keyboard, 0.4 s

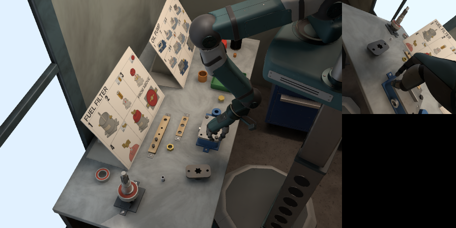R 153 1131 803, 0 100 0, -99 0 -12, 6, tips 15 31 125, 16 61 126, 7 43 74. Camera 1207, -2 77 64, 100 2 0

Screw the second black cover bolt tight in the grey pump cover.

> d8 w20 e4 x2 thumb -1 1 0
